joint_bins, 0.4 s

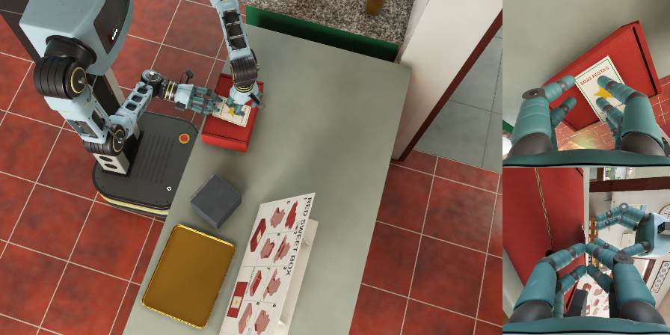R joints 10 12 -90 78 -70 -83 112, 360 -3 101, 98 -2 -20, 20 0 98, 0, tips 19 -8 130, 19 5 131, -19 7 131, -19 -7 131. L joints 54 12 -82 74 56 -81 116, 451 12 117, -1 1 -100, -59 -80 0, 30, tips 19 23 131, 19 -23 131, -19 -24 131, -19 23 131. Torso joints 886. Base. Camera 657 -760 1685, -8 34 -94, 97 23 0

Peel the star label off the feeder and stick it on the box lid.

128 128 128 128 128 128 128 0 128 126 129 128 132 129 128 131 129 128 125 130 121 115 126 103 123 140 121 67 128 128 128 128 128 128 128 128 128 128 128 128 128 128 128 128
